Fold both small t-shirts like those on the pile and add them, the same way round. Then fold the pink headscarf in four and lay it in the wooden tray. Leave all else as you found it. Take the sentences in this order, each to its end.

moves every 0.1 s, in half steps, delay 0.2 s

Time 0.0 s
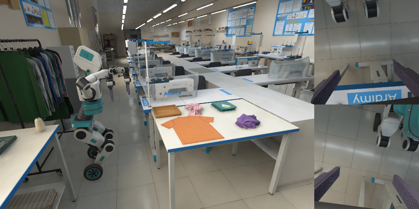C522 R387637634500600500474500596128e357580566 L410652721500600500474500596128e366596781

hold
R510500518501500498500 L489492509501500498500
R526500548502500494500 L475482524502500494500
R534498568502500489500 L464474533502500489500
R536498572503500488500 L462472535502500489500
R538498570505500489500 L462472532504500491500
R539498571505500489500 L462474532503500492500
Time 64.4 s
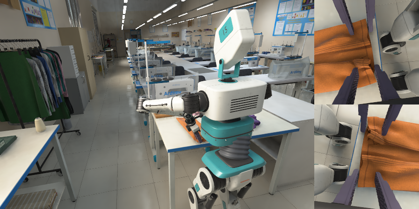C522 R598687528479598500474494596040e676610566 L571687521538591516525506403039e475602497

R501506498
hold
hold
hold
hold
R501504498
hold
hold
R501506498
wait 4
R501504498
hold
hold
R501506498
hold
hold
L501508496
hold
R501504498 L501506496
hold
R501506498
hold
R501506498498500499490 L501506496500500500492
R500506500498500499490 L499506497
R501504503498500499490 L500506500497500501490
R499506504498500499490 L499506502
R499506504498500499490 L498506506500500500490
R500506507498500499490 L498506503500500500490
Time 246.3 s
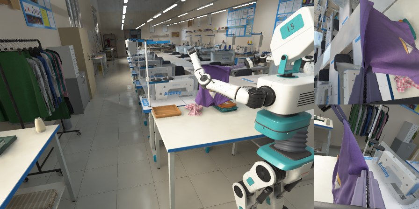C522 R665581646409533526521482596003e775561572 L595574632544558569514571431003e578576525

R503544492499498494500 L502544489493500500500
R504542479497494493500 L504544476489500498500
R506544468496492495500 L503546466487500498500
R508542462496492495500 L506544458487500498500
R509540458496492495500 L511542454487500498500
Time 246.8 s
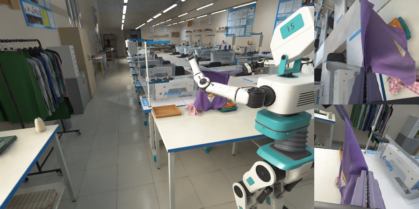C522 R664595647410538523518483597003e774565574 L595587633545561565515567427003e577582524

R510540456496492495500 L509540453487500498500
R509542458496492495500 L508540455487500498500
R509542461496492495500 L509542458489500498500
R509542461497492493500e512502493 L506546458488502500500
R508540462497494493500e513500492 L508542459488502500500
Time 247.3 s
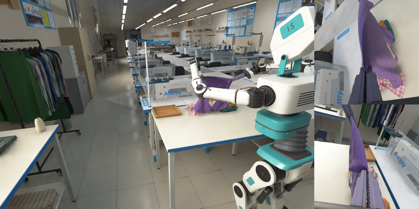C522 R667605637411542516511485598003e779569572 L597598622544568559516558421003e569591517

R506542461497494493500e513502492 L506544458488500500500
R509544458497494493500 L504548454486500500500
R507532464498494496500 L506536461491500499500
R508538462496494495500 L509538461491500499500
R508538462496494495500 L508538459491500499500
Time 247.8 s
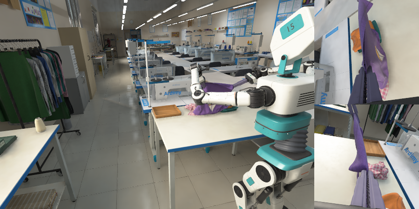C522 R669616626412546510504487599003e783570570 L599609611545572553517551416003e565598509

R508538462499494494500 L508538459491500499500
R508538462499494494500 L506538461491500499500
R508538462498494496500 L506538461491500499500
R508538462498494496500 L508540459491500499500
R506538461499494494500 L509540461491500499500
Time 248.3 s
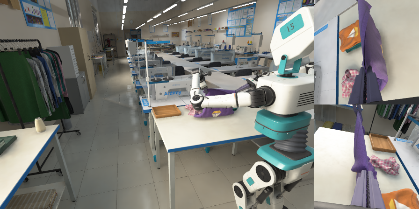C522 R671628615414551504498489599003e787573568 L601621599545576547518543412003e561603501

R507538464499496494500 L508540462491500499500
R507538464499496494500 L506540461490500501500
R507538464501496496500 L506540461492502502500
R507538464501496496500e504506498 L506540461493500500500
R507540464501496496500e504504498 L508540462493500500500
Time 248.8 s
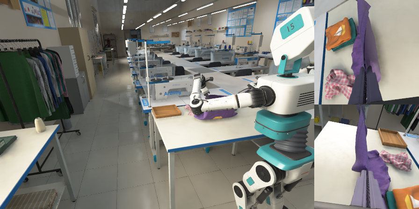C522 R673637605416554500494490599003e789575567 L603631590545579542519537409003e558606493

R507538464499496497500e504506498 L506540461492500502500
R510538463499496497500e508512496 L506540461490500501500
R507536464501496496500e511516495 L508538462491500499500
R508536462501496496500e507514497 L509538461493500500500e497512472
R508534462501496496500e508512496 L508538459493500500500
